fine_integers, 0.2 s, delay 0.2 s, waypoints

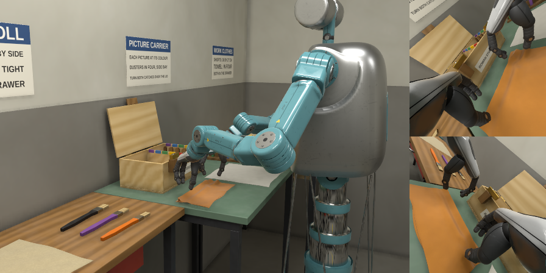R 434 101 58, 10 2 -100, 89 45 10, 41, tips 15 19 124, 21 75 125, 4 75 125. L 459 264 57, 10 -2 -100, -88 46 -9, 41, tips 15 -19 125, 21 -75 126, 4 -75 125. Base. Camera -145 1436 465, 41 -89 -18, -91 -42 1
43357,10129,5784,16126,26072,1026,4142,1481,1866,12426,2132,7480,12534,367,7536,12515,45906,26385,5653,-15867,26244,-982,4112,1486,-1880,12453,2099,-7499,12558,398,-7486,12526,0,0,0

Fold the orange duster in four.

39873,12934,5784,9907,29376,701,4151,1495,1818,12421,2134,7473,12537,385,7560,12489,44673,23071,5653,-9467,29500,-749,4122,1502,-1832,12439,2071,-7567,12503,449,-7514,12485,-55,26,0
